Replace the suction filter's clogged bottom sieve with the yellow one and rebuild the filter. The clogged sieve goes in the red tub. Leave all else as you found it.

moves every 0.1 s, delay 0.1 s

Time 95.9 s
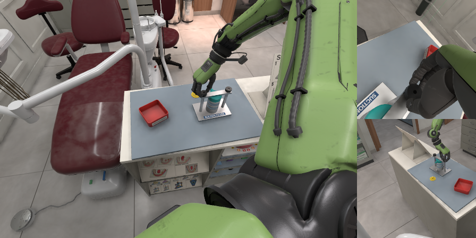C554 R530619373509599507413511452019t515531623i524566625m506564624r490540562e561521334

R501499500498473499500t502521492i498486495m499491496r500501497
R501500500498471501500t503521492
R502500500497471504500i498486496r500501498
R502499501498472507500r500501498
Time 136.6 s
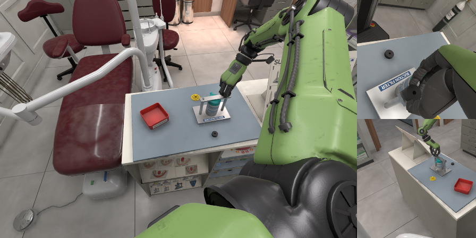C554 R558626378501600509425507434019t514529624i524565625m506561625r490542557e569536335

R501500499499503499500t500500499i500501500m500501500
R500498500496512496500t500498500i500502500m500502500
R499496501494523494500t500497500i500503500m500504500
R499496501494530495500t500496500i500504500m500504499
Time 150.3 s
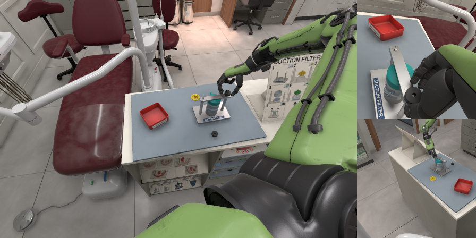C554 R557625379493597476410504544035t515522624i524572626m507572626r490540566e586536325

Rt500505500i500494500m500494500
Rt500505499i500497499m500498499
R499500500501499500500t501518494i499492497m499493496r500500498
R499500500501498500500t503530488i498487495m499488494r500500497
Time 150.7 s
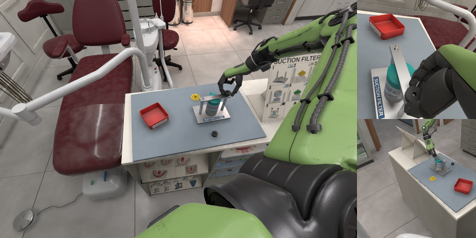C554 R558626379494597476410505543025t515525625i523565625m507565625r490540566e586536325

Rt504538483i498484494m499485493
R498499500501497499500t504539481i498483493m499485493r500500497
R498499500504488498500t504539481i498482493m499485493r500500497
R497499500507479497500t503536483i497484494m500486494
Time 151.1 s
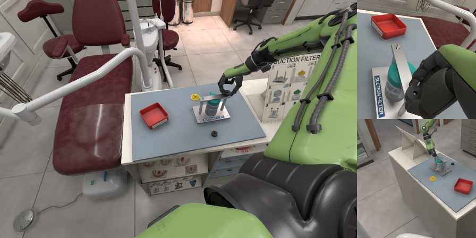C554 R558626379496597477408505538018t516529624i524562624m505563623r490540562e585535326

R497499499509471496500t502531487i497487495m500488495r500500497
R497499499510466497500t501526490i498490497m500491497
R498499499508465497500t500521493i499492498m500493498r500501497
R498499499506465498500t499518494i500494498m501495498
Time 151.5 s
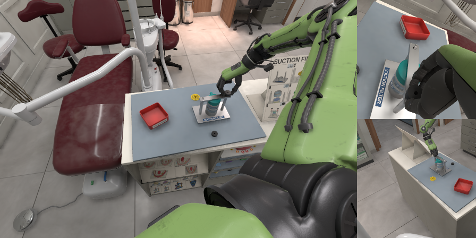C554 R558626378506599490400506502019t516529624i523563624m505563624r490540559e580534329

R498500500505465499500t499514496i499495499m501496498r500501498
R499500500504466501500t499512496i499496499m500497498r500501499
R500500500505470504500t499514496i499495499m500496498
R500500500506475506500t499517495i499493498m499494498r500501499
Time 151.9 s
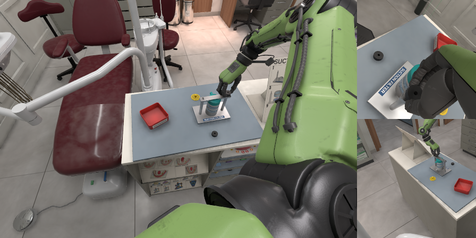C554 R558626378508600503414508449020t516528624i523564624m506564624r490542557e569535335

R500500500505485505500t500523492i499490497m499491496
Rt501527490i498488496m499489495
R499500501t501528490i498486496m500487495
hold
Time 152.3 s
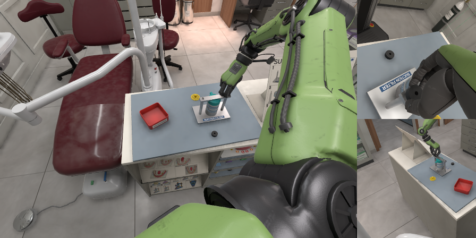C554 R558626378501600508424506435019t516529624i523563624m505563624r490543556e569536335

Rt500521493i499490497m500491496
Rt500507498i499497499m499497499
R499499501500502499500t500499500i500501500m499501500
R498497502497512496500t500498500i500502500m500502500
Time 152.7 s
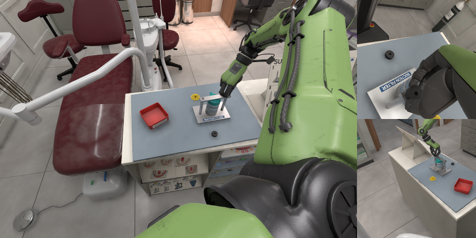C554 R558626378501600508424506435020t516528624i523563624m506563624r490543556e569536335

R498496502494522493500t500497500i500503500m500503500
R499496502494529495500t500497500i500504500m500504500
R499498501496532498500t499496500i500506500m500505500r500498504
R500500500496532500500i500506500m501504500r500497506
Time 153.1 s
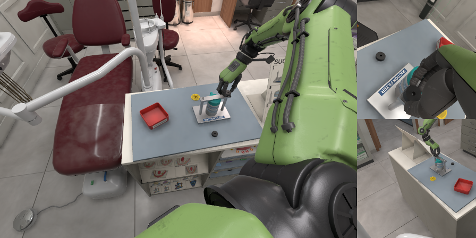C554 R558624378509600498407508465028t516525624i524568625m505567625r490543556e574534332

R501500501495532502500i500503500m501503500r500498508
R501500501493534503500i500500501
R500500501491534503500m500501501r500500504
R501502502490532503500
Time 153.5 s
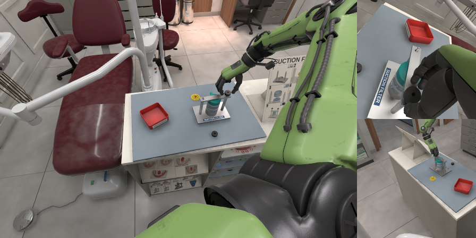C554 R558624379504599487400505507034t515523624i524572625m506571625r490540564e581534328

R501504502491527502500t500499500
R500503501495516502500r500500501
Ri500501500
hold
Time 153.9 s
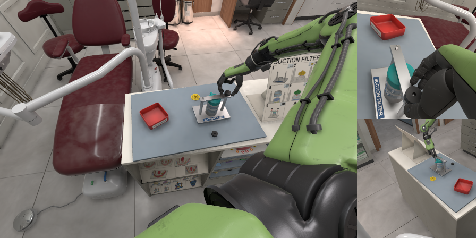C554 R557625379493597476410505544034t515522624i524571626m506572626r490540566e586536325

hold
Rt500505500i500494500m500494500
hold
R500501500500499499500i500494500m500494500
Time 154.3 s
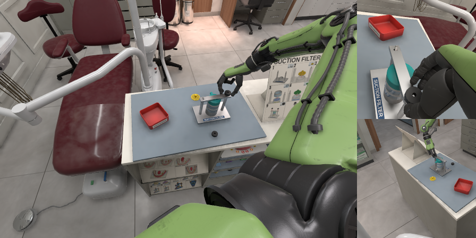C554 R557625379493597476410504544028t515524624i524568626m506567626r490540566e586536325

Rt500503499i500497499m500498499
R499500500500499499500t501518495i499491497m500492496r500501498
R499500500501498500500t503534487i498484494m499485493r500500497
R499500500501498500500t506546476i497478491m499480490
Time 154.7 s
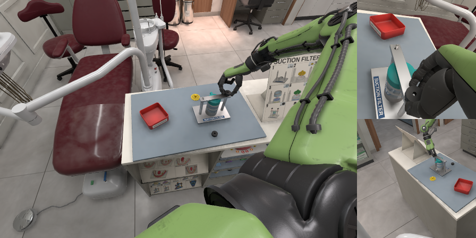C554 R558626379494597476409505542019t516528624i524563624m506562623r490540564e586536325

R499499500501497499500t505544477i497479491m499483491r500500497
R498499499504489498500t505542479m499483492r500500497
R497499499507479497500t504536483i496482493m499485493
R497499498509471497500t503529489i496486496m500489496r500500497
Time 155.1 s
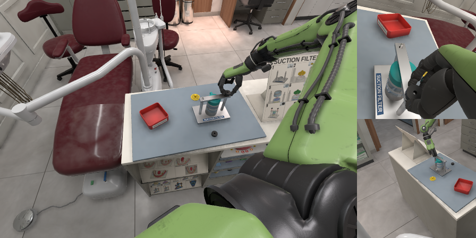C554 R558626379499598480405505531017t516530623i525562624m505561623r490540561e585535326

R497499498509466497500t501521493i497490497m501493498
R498499498508465497500t500515496i497493498m501496499r500501497
R498500499506465498500t499510497i498495499m501497499
R499500499505465499500t499508498i499496499m501499499r500501498
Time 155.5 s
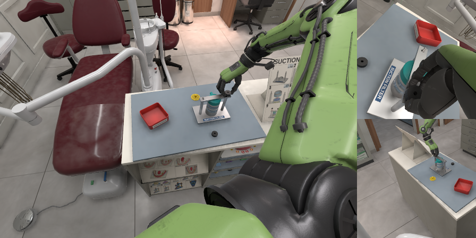C554 R558626378509599496403508477019t516528624i524563625m506562624r490541558e575534332

R500500500504466501500t499506499i499497500m501500500r500501499
R501500500505470504500t499505499r500502499
R501501500506476506500t499509498i499495499m500497499
R501501500504486505500
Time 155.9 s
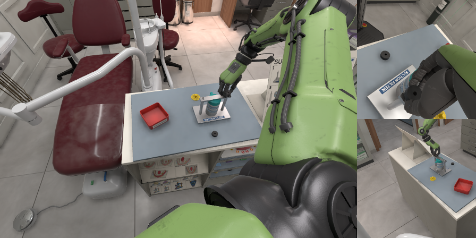C554 R558625378503600507422507438021t516528624i524564625m506563625r490543556e569535335

R501501501502495502500t498508498i499495499m500498499
Ri499496499
R500501501t498507498
Rt499505499i499497499
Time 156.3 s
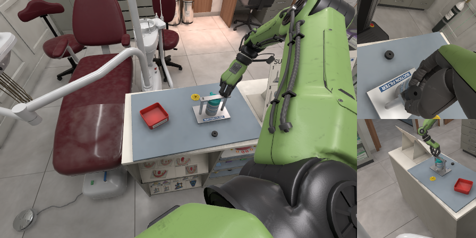C554 R558625378501600508425506435021t516528624i524564625m506563625r490543556e569536335

Rt500502500i500499500m500499500
R500500501500502499500t500499500i500501500m500501500
R499498502497512496500t500498500i500502500m500502500
R499496502494522494500t500497500i500503500m500503500
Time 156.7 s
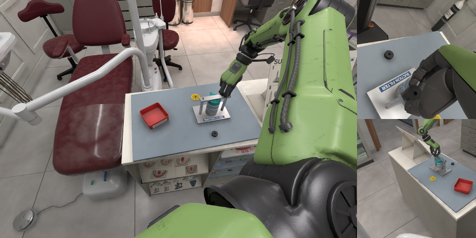C554 R558625378504600506420507441024t516527624i524566626m506565625r490543556e569535335

R499497501494529495500t500495500i500504500m500504500
R499499500495532498500i500505500m500506500r500498504
R500499500496533500500t499497500m500505500r500497506
R501500501495532502500r500497507
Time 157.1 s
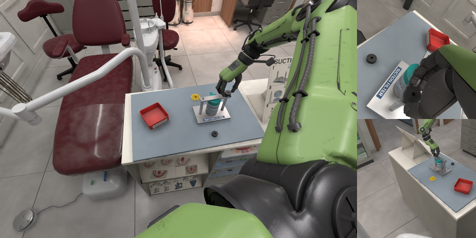C554 R558624378509600496403507476033t516523624i524571626m506570625r490542558e574534333

R500500501493533502500r500499506
R500500502491534503500
R501502502490532503500
R501503501491527503500
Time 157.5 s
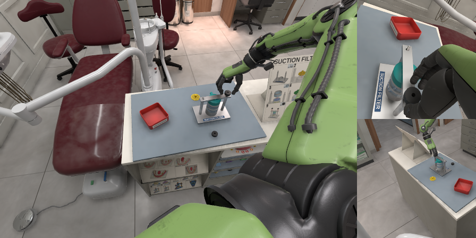C554 R558625379498598479405504531035t515522624i524572626m506571625r490540565e584535326

R500502501495516502500
R500501500
hold
hold
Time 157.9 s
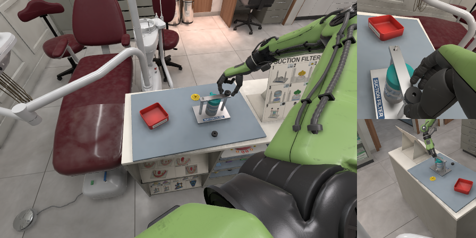C554 R557625379493597476410504544035t515522624i524572626m506571625r490540565e586536325

R500500500t500505500i500495500m500496500
R500501500m500495500
R500501500500499499500t500505500i500494500m500495500
Rt500501500i500499500m500499500
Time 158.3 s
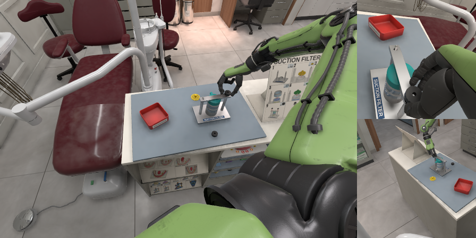C554 R558626379494597476410505543027t515525625i524567626m506567625r490540565e586536325

R499500500501499500500t501513497i499495498m500496498r500500499
R499500500501498500500t503529490i498487496m500488495r500500497
Rt505542480i497480493m499481491
R498500500501497499500t506542478i497481492r500500497
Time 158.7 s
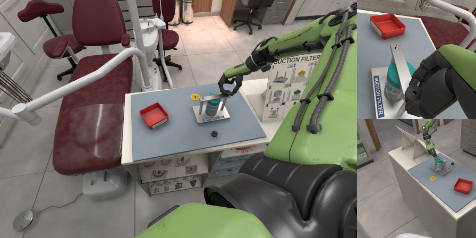C554 R558626379494597477409505542019t515529624i523563624m506562623r490540564e586536325

R497499499504488498500t506541480i497479492m499483493r500500497
R497499499507479497500t505537483i498481493m500486494
R496499498509472497500t504532486i499484494m500488495r500500497
R497499497509466497500t502526490i498488496m500492497r500501497
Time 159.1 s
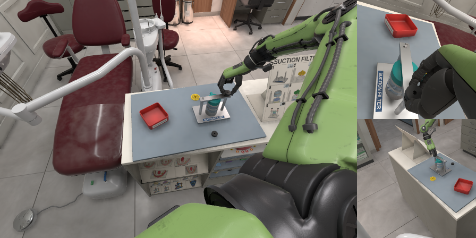C554 R558626379503599486401505516018t515529624i524563624m506561624r490540560e582534328

R498499497508464497500t502519494i498492498m500496499
R498500498506465498500t501513496i499495499m501498499r500501498
R499500498505466499500t501510497i499496499m501499499r500501498
R499500499504467501500t500507498i500497499m500500499
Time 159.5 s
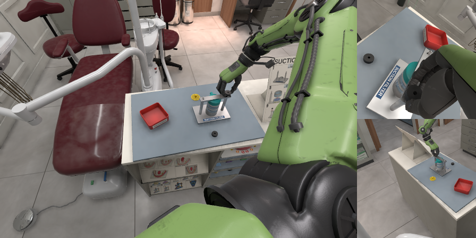C554 R558626378509600499407508464020t515528624i524564625m506563624r490542557e573534333

R500500499505471504500t500506499i499498500r500501499
R501500499506476506500t501511498i499495499m500498499
R501500500504486504500t501518495i499491498m500495498r500501501
Rt501523492i499488496m500492497
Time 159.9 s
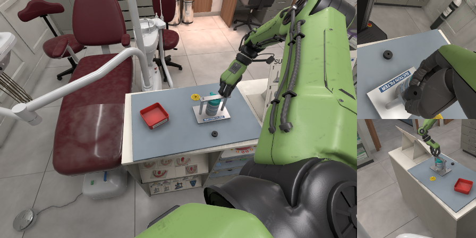C554 R558625378501600508424506435020t516529624i523564625m506563624r490543556e569536335

R500501500t500514496i499492498m500496499r499501500
Rt500512497m500497499
Rt500508498i499496499m500498500r500500499
Rt500503499i500498499m500499499r501500500
R500500500500502500500t501500500i500501500m500500499
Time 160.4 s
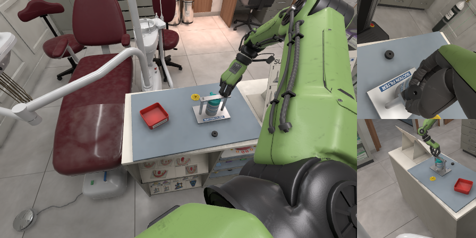C554 R558625378501600508424506435020t515529624i524564625m506563624r490543556e569536335

R499498501497512497500t500499500i500502500m500502500r500500501
R499496502494522494500t500498500i500503500m500503500
R499496501494529495500t500497500i500504500m500504500
R499498500495532498500t500494499i500505500m500506500r500498504
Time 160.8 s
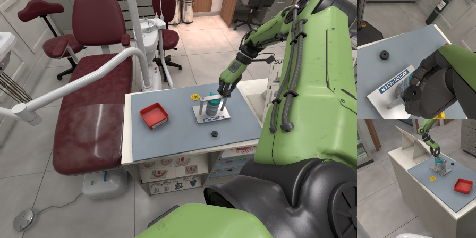C554 R558624379508600501412508453025t515526624i524567625m506565624r490543557e571534334

R500499501496532500500t500496500m500505501r500499505
R501500501495532501500m500504501r500499505
R501500501493534502500r500499505
R500500502491534503500
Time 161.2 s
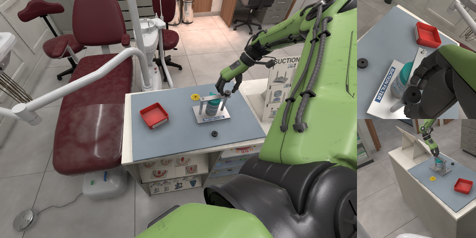C554 R558625379506599489400506501035t515522624i524571625m506571625r490542562e580534329

R500502502490531503500r500499503
R501504502491527503500
R501502501495516502500
R500501500
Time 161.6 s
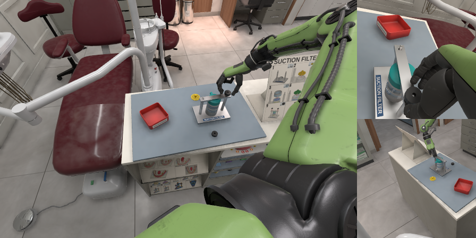C554 R557625379494597476410505542035t515522624i524571625m506571625r490541566e586536325

hold
R499500500500500500500
R500500500
Rt500505500i500497500m500497500
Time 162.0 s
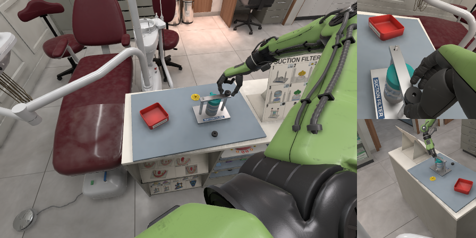C554 R557625379493597475410505544035t515522624i524571625m506571625r490541566e586536325

Ri500496500m500496500
Rt500505500m500496500
R500501500501499499500t500500499i500496500m500496500
Rt500500499i500496500m500496500
